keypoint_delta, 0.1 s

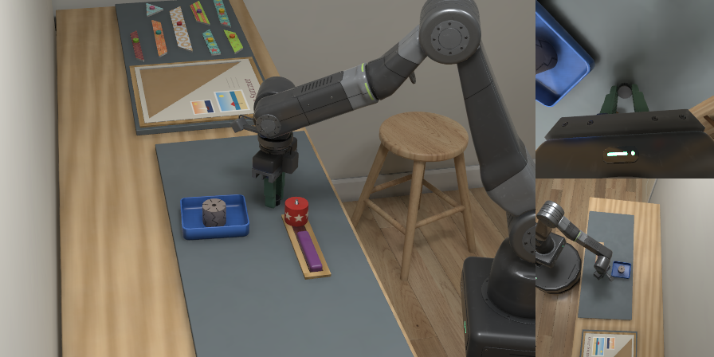R 27 1017 1517, 0 100 1, 46 -1 89, 25. Camera 1047, 1 54 84, 100 -1 0

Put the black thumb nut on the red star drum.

R501478498511499521488500478
